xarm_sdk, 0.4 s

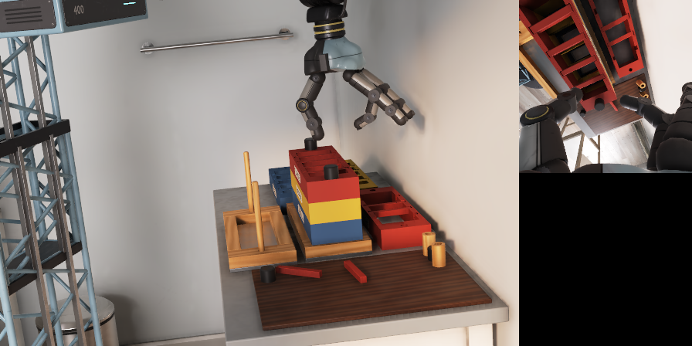R 653 66 240, 7 -1 -100, 100 -5 7, 63, tips 0 -53 176, 30 125 157, 0 34 162, -30 124 157. Base. Camera 1041 -1423 537, -35 91 -24, 94 33 -9
arm.set_servo_cartesian([653.3, 66.5, 240.1, 176.2, 0.2, 87.1])
arm.set_gripper_position(353)
arm.move_thumb(0.0, -52.6, 176.0)
arm.move_index(30.3, 124.5, 156.8)
arm.move_middle(0.0, 33.9, 161.9)
arm.move_ring(-30.3, 124.5, 156.6)
base.move(0.0, 0.0, 0.0)

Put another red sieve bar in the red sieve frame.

arm.set_servo_cartesian([683.5, -34.6, 246.8, 175.8, 0.1, 105.7])
arm.set_gripper_position(201)
arm.move_thumb(0.0, -35.0, 157.8)
arm.move_index(30.3, 124.3, 156.9)
arm.move_middle(0.0, 22.8, 159.9)
base.move(0.1, 0.0, 0.0)
